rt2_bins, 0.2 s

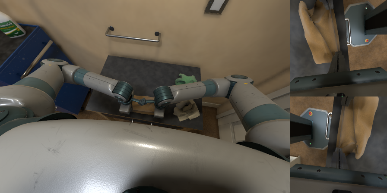R 311 -35 806, 0 0 -100, 100 0 0, 2. L 308 135 803, 1 0 -100, -100 1 -1, 2. Base. Camera 114 10 1470, 41 6 -91, 15 -99 0

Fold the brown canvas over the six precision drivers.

0 139 128 146 127 128 127 249 139 128 146 127 128 127 251 128 128 128
